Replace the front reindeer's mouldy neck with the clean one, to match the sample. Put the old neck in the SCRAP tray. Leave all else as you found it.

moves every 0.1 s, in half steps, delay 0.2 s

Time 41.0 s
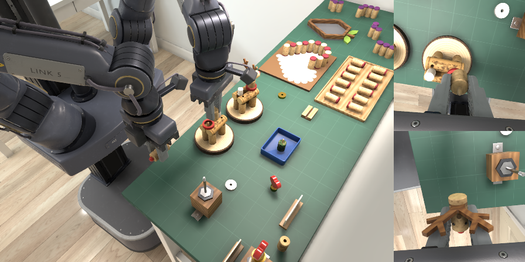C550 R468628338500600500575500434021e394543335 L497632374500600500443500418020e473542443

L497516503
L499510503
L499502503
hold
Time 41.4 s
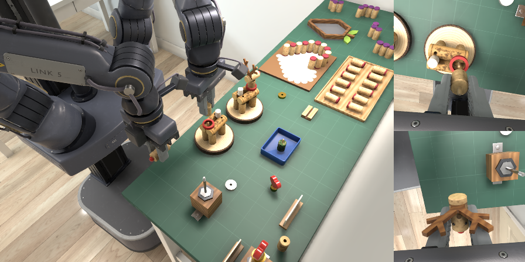C550 R468628338500600500575500434021e394543335 L495634376500600500443500418020e473542444

hold
L498510501
L499524503
L499530503
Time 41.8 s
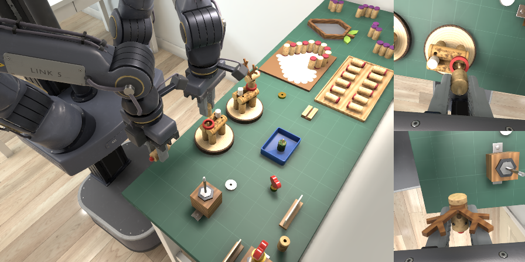C550 R468628338500600500575500434021e394543335 L495635376500600500443500418020e473542443

L499528503
L499522503
L499516503
L498512501
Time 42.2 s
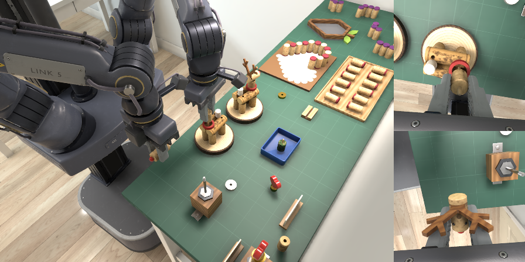C550 R468628338500600500575500434021e394543335 L495641376500600500443500418020e475543442

L498510501
L498508501
L499508503
L499510503
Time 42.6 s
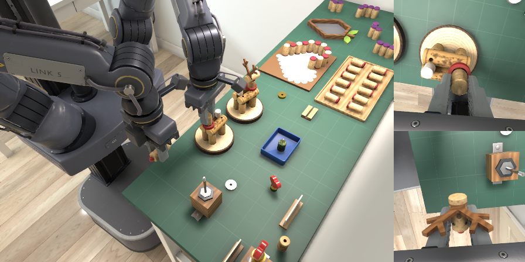C550 R468628338500600500575500434021e394543335 L495644376500600500443500418020e475544440

L498510501
hold
hold
hold
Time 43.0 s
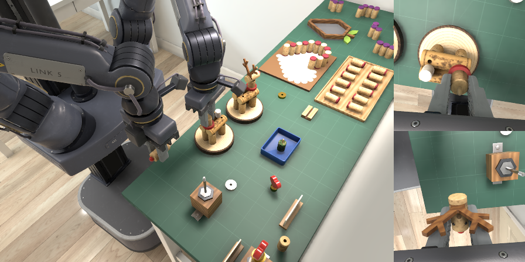C550 R468628338500600500575500434021e394543335 L495646376500600500443500418020e476544439

L501498502500500500517
hold
hold
L498500501
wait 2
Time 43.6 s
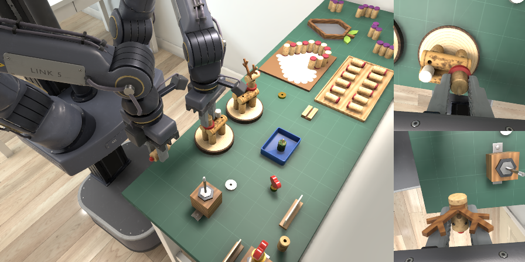C550 R468628338500600500575500434021e394543335 L495646376500600500443500418036e476544439

L499486503
L499466503
R504498511 L497446509
R515498529 L497430524
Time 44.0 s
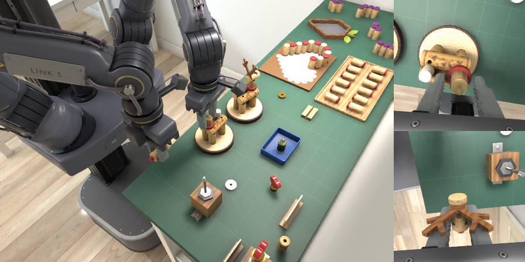C550 R468628338500600500575500434021e394543335 L495645376500600500443500418037e476544440

R532498549 L499436551
R546496567 L498462580
R553496582 L498484601500500500500
R556496587 L497490606
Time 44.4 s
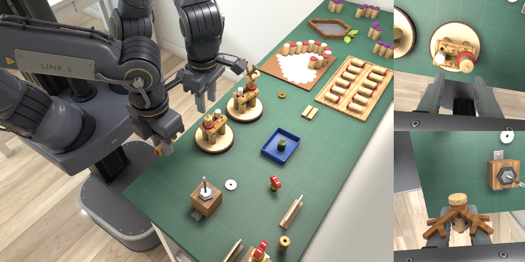C550 R473627345500600500575500434021e401544336 L495631384500600500443500418037e470539453

R559496589e572520522 L496490608
R558496587e571522526 L495490606
R551496576 L496490602
R543498564 L497490597
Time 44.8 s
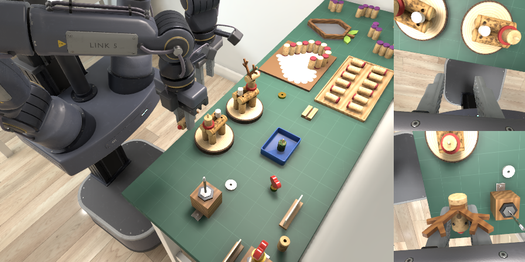C550 R484627361500600500575500434021e412547340 L495630404500600500443500418037e463538468

R529504546 L496492583
R513516521 L498494559
R502518506 L497496537
hold
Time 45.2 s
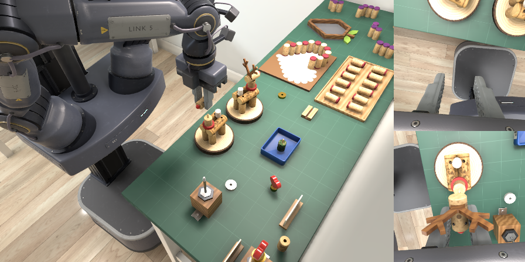C550 R494627375500600500575500434021e424551346 L494628426500600499443500418037e450539484

R497500499
hold
hold
hold
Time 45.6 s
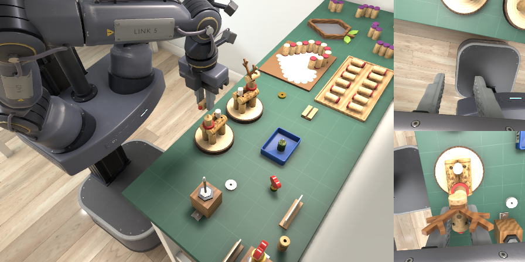C550 R494629376500600500575500434021e424551346 L494628429500600500443500418037e449539485

hold
R496498499
hold
hold
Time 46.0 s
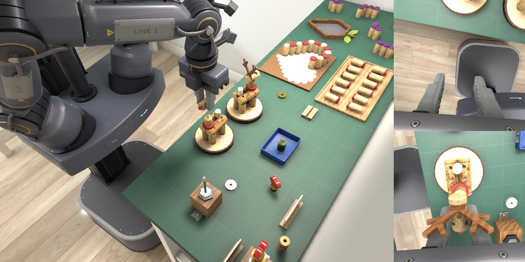C550 R494629376500600500575500434021e424551346 L494628429500600500443500418037e449539485

hold
R499510498
R499524498
R499530498
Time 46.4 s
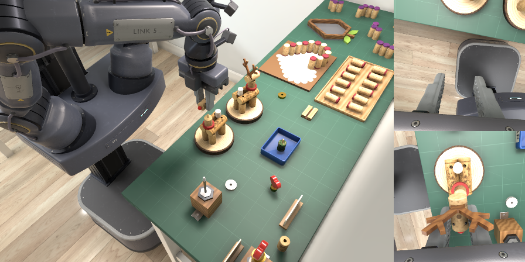C550 R494629376500600500575500434021e424551346 L494628429500600500443500418037e449539485

R498526501
R496522501
R498518501
R497516499
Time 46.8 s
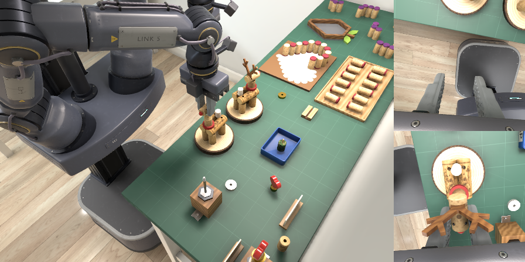C550 R494636375500600500575500434021e426552346 L494628428500600500443500418037e449539485

R497516499
R497514499
R498512501
R498508501
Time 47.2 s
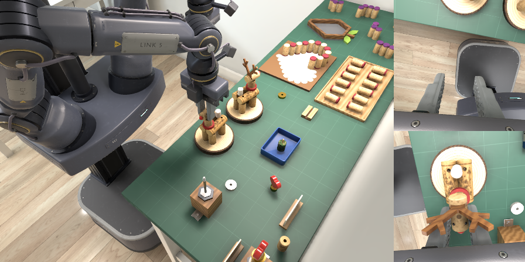C550 R494639375500600500575500434021e427553345 L494628428500600500443500418037e449539485

hold
hold
R498500501500500500521
hold
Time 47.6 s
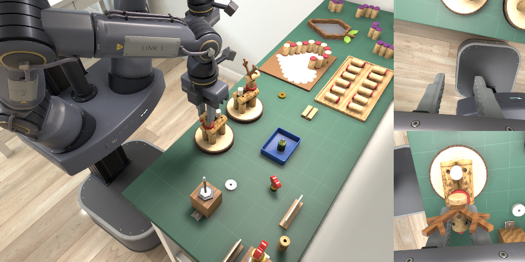C550 R494641375500600500575500434021e428554345 L494628429500600500443500418037e449539485

hold
hold
R497498499
hold
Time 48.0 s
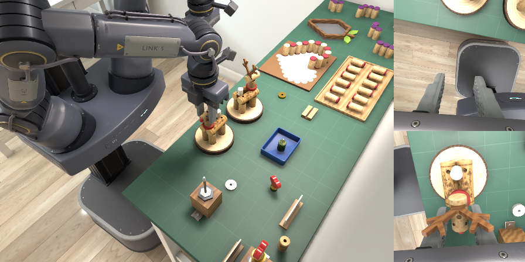C550 R494641375500600500575500434042e428554346 L494628428500600500443500418037e449539485

R497494499
R498476501
R498452501
R498422501
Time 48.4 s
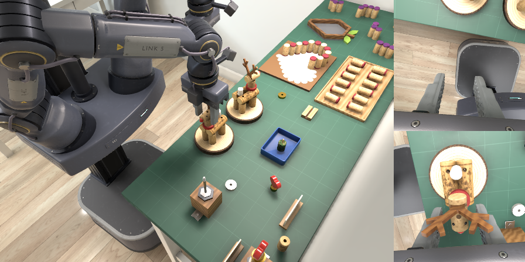C550 R494640375500600500575500434042e427553346 L494628428500600500443500418037e449539485

R492406500
R467412502
R438434503
R413460502
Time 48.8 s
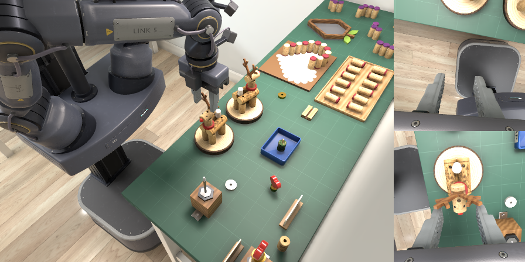C550 R494626375500600500575500434042e423550346 L494628429500600500443500418037e449539485

R406484502
R420494504 L497498499
R444498503
R471498501
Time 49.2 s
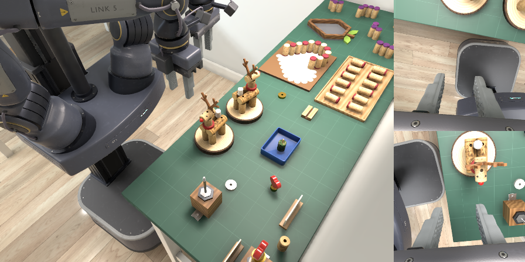C550 R476617376500600500575500434042e404542345 L494628428500600500443500418037e449539485

R489498499
hold
hold
hold
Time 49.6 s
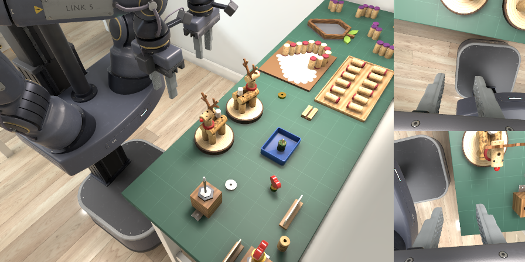C550 R471616376500600500575500434042e401541345 L494628428500600500443500418037e449539485

hold
hold
hold
hold
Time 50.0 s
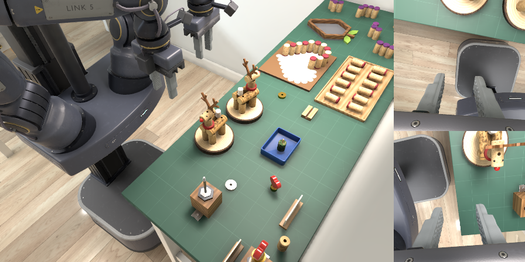C550 R471616376500600500575500434042e401541345 L494628428500600500443500418037e449539485

hold
hold
hold
hold
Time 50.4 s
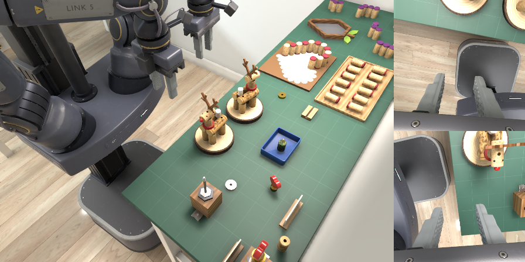C550 R471616376500600500575500434042e401541345 L494628428500600500443500418037e449539485

done
